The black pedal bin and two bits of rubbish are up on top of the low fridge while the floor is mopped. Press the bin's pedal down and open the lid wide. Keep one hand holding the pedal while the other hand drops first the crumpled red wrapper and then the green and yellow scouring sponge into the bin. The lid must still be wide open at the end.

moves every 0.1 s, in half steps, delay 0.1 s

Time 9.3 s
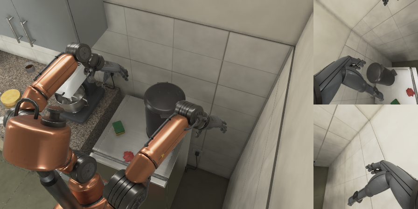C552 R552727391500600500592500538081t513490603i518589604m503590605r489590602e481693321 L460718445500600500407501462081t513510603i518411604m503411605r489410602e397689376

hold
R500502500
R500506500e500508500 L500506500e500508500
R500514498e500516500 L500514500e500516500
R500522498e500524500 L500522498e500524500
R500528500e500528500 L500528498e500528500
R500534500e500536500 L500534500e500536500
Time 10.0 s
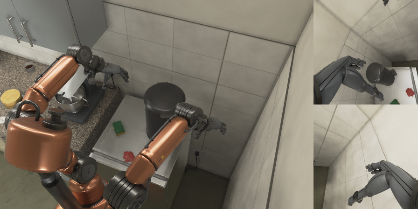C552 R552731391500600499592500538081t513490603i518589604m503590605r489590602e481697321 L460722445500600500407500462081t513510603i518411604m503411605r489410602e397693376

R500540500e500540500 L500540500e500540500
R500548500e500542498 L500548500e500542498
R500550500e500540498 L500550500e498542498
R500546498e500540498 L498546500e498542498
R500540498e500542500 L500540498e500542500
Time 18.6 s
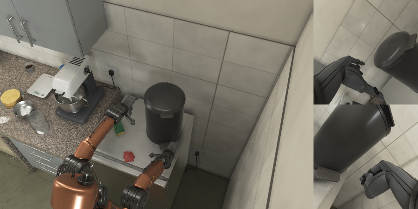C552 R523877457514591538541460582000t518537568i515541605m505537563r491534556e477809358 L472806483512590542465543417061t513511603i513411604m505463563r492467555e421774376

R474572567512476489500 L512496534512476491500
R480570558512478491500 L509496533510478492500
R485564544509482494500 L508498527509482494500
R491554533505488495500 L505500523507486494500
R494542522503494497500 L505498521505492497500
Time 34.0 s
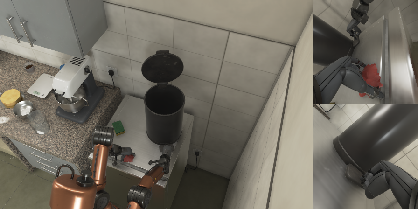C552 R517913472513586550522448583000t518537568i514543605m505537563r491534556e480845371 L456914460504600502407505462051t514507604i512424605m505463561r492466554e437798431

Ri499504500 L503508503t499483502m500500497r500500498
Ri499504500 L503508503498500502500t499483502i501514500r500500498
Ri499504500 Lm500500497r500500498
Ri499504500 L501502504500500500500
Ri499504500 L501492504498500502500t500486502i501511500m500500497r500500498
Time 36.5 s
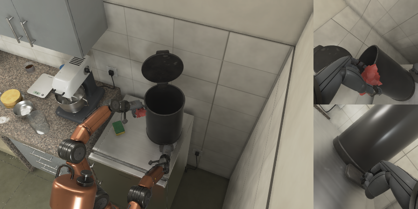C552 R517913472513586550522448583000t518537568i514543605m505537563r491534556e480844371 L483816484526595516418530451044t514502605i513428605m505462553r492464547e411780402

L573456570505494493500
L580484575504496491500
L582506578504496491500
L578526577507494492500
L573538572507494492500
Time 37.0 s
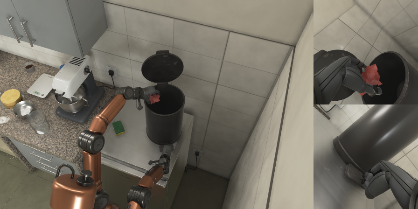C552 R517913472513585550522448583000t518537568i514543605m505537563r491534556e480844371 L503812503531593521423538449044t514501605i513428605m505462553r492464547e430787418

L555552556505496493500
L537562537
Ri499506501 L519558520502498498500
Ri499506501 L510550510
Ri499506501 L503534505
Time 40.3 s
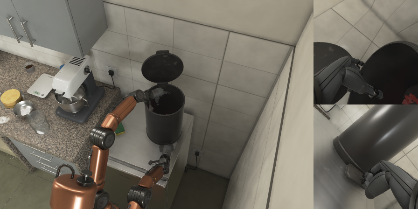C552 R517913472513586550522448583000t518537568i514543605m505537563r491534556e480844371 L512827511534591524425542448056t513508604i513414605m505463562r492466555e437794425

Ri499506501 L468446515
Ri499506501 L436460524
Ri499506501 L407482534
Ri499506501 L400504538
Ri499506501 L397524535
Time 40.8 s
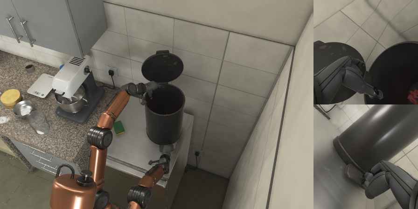C552 R517913472513586550522448583000t518537568i514543605m505537563r491534556e480844371 L497816516534591524425542448056t513507604i513414605m505463562r492466555e431793426

Ri499506501 L398534530498500500500
Ri499506501 L405550523497502505500
Ri499505501 L414564517494506510500
L422578509490508512500
L431586503491508514500
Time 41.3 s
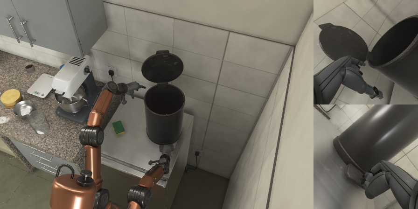C552 R517913472513586550522448583000t518537568i514543605m505537563r491534556e480844371 L471828522531593521422537449056t513507604i513414605m505463562r492466555e422795429

L438592497491508516500
L443594494491508516500
L449598491491508514500
L451600490491508514500
L451600490491508514500
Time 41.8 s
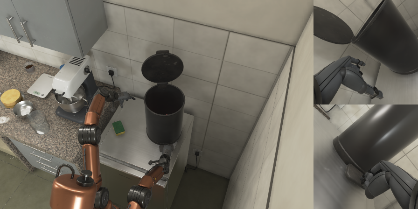C552 R517913472513586550522448583000t518537568i514543605m505537563r491534556e480844371 L455853519519597512415523453056t513507604i513414605m505463562r492466555e419799432

L453600490491508514500
L453598490491508516500
L453594490491508516500
L457586491492508512500
L464576494494506510500
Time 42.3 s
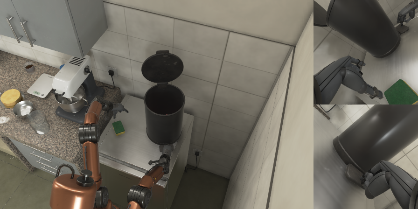C552 R517913472513586550522448583000t518537568i514543605m505537563r491534556e480844371 L441879516506600504409507459056t513507604i513414605m505463562r492466555e417806439

L472562496494506510500
L479548496496504509500
L487530499497502505500
hold
hold
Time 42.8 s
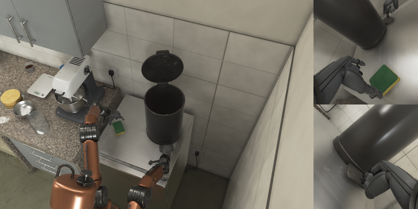C552 R517913472513586550522448583000t518537568i514543605m505537563r491534556e480844371 L434891514500600500408500462056t513507604i513414605m505463562r492466555e416811442

hold
hold
L501526504
L501550506500500502500
L502566508
L502566508
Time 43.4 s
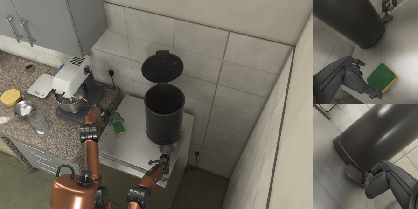C552 R517913472513586550522448583000t518537568i514543605m505537563r491534556e480844371 L434898515500600500408500462056t513507604i513414605m505463562r492466555e416815444

L503560503
L503550503
L500538502
L500528502
L502516502
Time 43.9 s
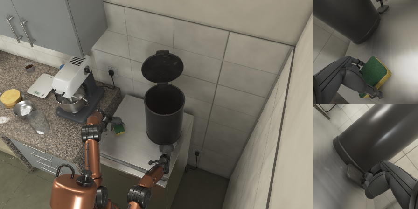C552 R517913472513586550522448583000t518537568i514543605m505537563r491534556e480844371 L434911515500600500408500462056t513507604i513414605m505463562r492466555e415822448

hold
L501502504
hold
Ri499506501 Lt500493501i500506501
Ri499506501 Lt500486501i500514501
Ri499506501 Li500513500
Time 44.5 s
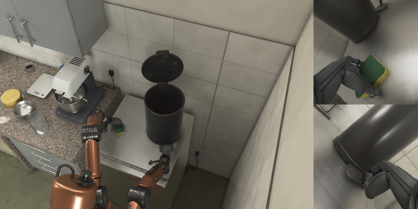C552 R517913472513586550522448583000t518537568i514543605m505537563r491534556e480844371 L434912515500600500408500462046t513501605i513421606m505463562r492466555e415822448

Ri499506501 Lt500490500i500510500
Ri499506501 Lt500495500i500504500
Ri499506501 Lt500487500i500512500m500500497r500500498
Ri499506501 Lt500482499i501518499
Ri499506501 Lt500482498i501517498r500500497
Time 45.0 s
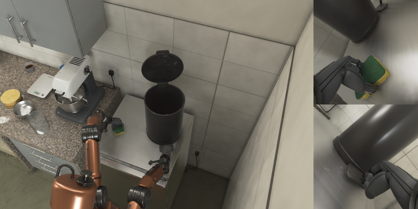C552 R517913472513586550522448583000t518537568i514543605m505537563r491534556e480844371 L434912515500600500408500462030t513490605i513432606m505463560r492466554e415822448

Ri499506501 Lt501483497i502516497m500500497
Ri499506501 Lt501487498i501512498r500500498
Ri499506501 Lt500491499i500508499m500500497r500500498
Ri499506501 Lt500494500i500505500r500500498
Ri499506501 L503498503t500496500i500503500m500500498r500499498
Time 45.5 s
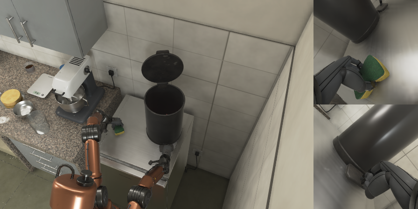C552 R517913472513586550522448583000t518537568i514543605m505537563r491534556e480844371 L434912515500600500408500462022t513485604i513437605m505463556r492466550e415822448

Ri499505501 L503480503t500496500m500500499r500499499
L503458503t500496499i500504499m500500501r500500501
L507434503502498498500t500496500i500504500m500500503r500500502
L511416502503496495500t500496500i500504500m500500503r500500503
Ri499506501 L521404502503496493500m500500503
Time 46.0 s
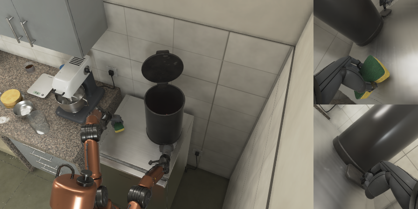C552 R517913472513586550522448583000t518537568i514543605m505537563r491534556e480844371 L436898515502600502408502460028t512488605i512433606m505463558r492465551e415814444

Ri499506501 L533402501503496493500t500495499r500501502
Ri499506501 L539400502504496491500m500500502
Ri499506501 L539400502504496491500t501495499i501505499r500500501
Ri499506501 L542402503504496491500r500500501
Ri499505501 L542402503504496491500i500505500m500500501
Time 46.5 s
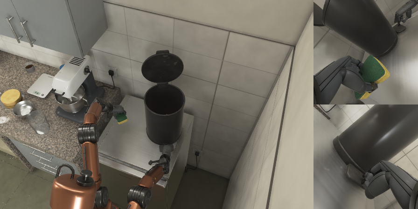C552 R517913472513586550522448583000t518537568i514543605m505537563r491534556e480844371 L445871515509599506410511457028t512489604i513433605m505463561r492466554e417801434

L542402503504494491500t500495500r500500501
L542400503504494491500
L542400503505496493500
L541402501505496493500
L542402503504496491500
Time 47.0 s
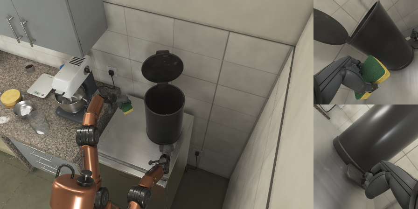C552 R517913472513586550522448583000t518537568i514543605m505537563r491534556e480844371 L456843514516598510413519454029t512490605i512432606m505463561r492466554e419794427

L544402503504494491500
L547406502504494491500
L554408503506496490500
L564416502506496490500
L576428500504496491500
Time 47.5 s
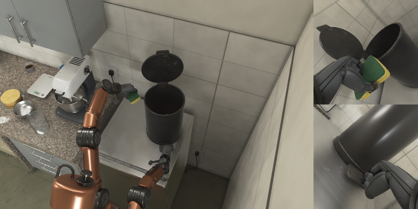C552 R517913472513586550522448583000t518537568i514543605m505537563r491534556e480844371 L469817514524596516418529451029t512490605i512432606m505463561r492466554e422791424

L590450499505496493500
L602470498505494493500
L606494497504494491500
L608516497504496491500
L600532497506496490500
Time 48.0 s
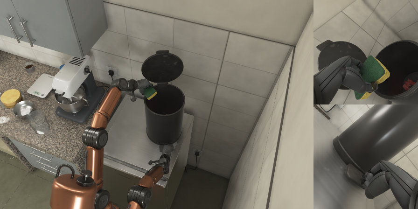C552 R517913472513586550522448583000t518537568i514543605m505537563r491534556e480844371 L496811512531593520422537449029t512490605i512432606m505463561r492466555e431792424

L591540497507496492500
L567552498503496495500
L543562501501498496500
L521558504
L507548505
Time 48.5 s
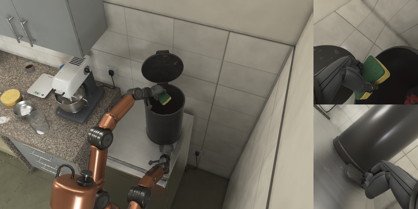C552 R517913472513586550522448583000t518537568i514543605m505537563r491534556e480844371 L511824510535591524426542448029t512490605i512432606m505463561r492466555e434793425

L503528503
hold
L501502504
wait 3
Lt500496500i501504500
Lt500502500i500497500m500500501r500500501
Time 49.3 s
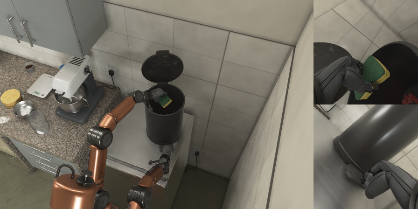C552 R517913472513586550522448583000t518537568i514543605m505537563r491534556e480844371 L511827510535591524426542448029t512490605i512432606m505463561r492466555e434793425

Lt500509500i500490500
Lt500510500i500489500
Lt501509499i501492499
hold
Lt500502500i500499500
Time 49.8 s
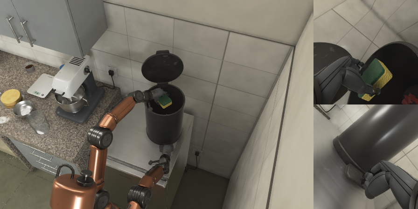C552 R517913472513586550522448583000t518537568i514543605m505537563r491534556e480844371 L511827510535591524426542448048t513501604i512419605m505463562r492466555e434793425

Li500501500
Lt500499500
Lt500499500
hold
hold
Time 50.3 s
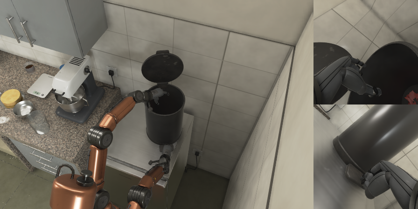C552 R517913472513586550522448583000t518537568i514543605m505537563r491534556e480844371 L511827510535591524426542448048t513502604i513420605m505463562r492466555e434793425

R502504502 L503474503t500509499i500491499
R502478502 L502444498
R502446500 L497426476
R498424492 L487424450
R494422475i500502500 L479440423
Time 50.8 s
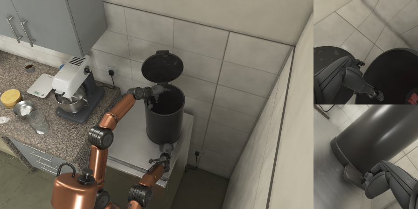C552 R517906472513587548522450584000t518537568i514544606m505537563r491534556e480836369 L511815508534591524425542448060t513511603i513412604m505463562r492466555e433789421

R493430459i500498500 L478466407
R492446446i500497499 L477484403
R492460444i500498499 L478488409
R494470452 L482492424
R495476460i500499500e484460481 L486494437
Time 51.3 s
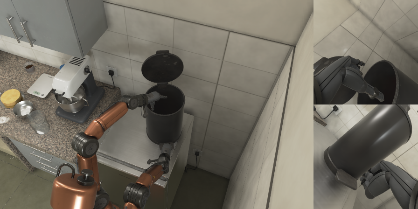C552 R516891460513586549522450583000t518537568i514540604m505537563r491534556e477816362 L505808484535591524426542448061t513511603i513412604m505463562r492466555e417780405

R495482468i500498500e485470487 L490496453
R495486477i500499500e492478490 L492494465
R497492488 L496496480
R501498496i500501500
hold
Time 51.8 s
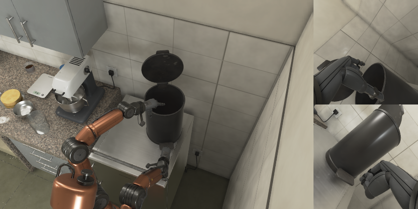C552 R514887454513587548522450584000t518537568i514540604m505537563r491534556e475811360 L502807474534591524426542448061t513511603i513412604m505463562r492466555e411779400

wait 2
Ri500501500
L500498498
Ri500501500 L497496497
Ri499503501
hold
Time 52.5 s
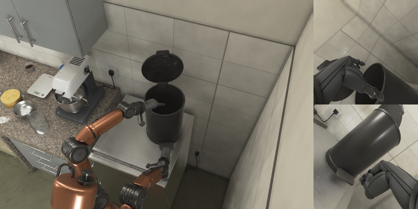C552 R515887454513587548522450584000t518537568i515538604m505537563r491534556e475811360 L502807474534591524425542448061t513511603i513412604m505463562r492466555e411779400

Ri500501501 L500500498
Ri500501500
Ri500501500
hold
Ri500499500
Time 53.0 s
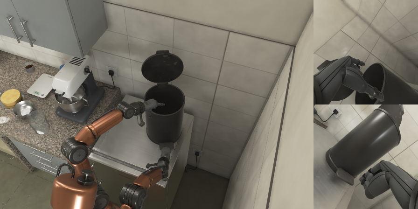C552 R515887454513587548522450584000t518537568i515540604m505537563r491534556e475811360 L502807474534591524425542448061t513511603i513412604m505463562r492466555e411779400

hold
Ri500499500
Ri500501500
hold
hold
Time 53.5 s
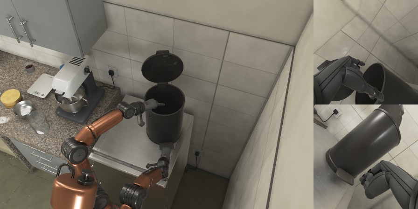C552 R515887454513587548522450584000t518537568i515539604m505537563r491534556e475811360 L502807474534591524425542448061t513511603i513412604m505463562r492466555e411779400

hold
Ri500501500
hold
Ri500501500
Ri499503501
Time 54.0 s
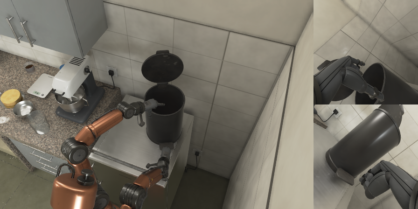C552 R515887454513587548522450584000t518537568i515538604m505537563r491534556e475811360 L502807474534591524425542448061t513511603i513412604m505463562r492466555e411779400

hold
Ri500501501
Ri500501500
Ri500501500
hold
Ri500499500
hold
Ri500499500
Ri500501500
hold
hold
hold
Ri500501500
hold
Ri500501500
Ri500501500
hold
Ri500501500
hold
Ri500501500
hold
hold
hold
Ri500501500
done
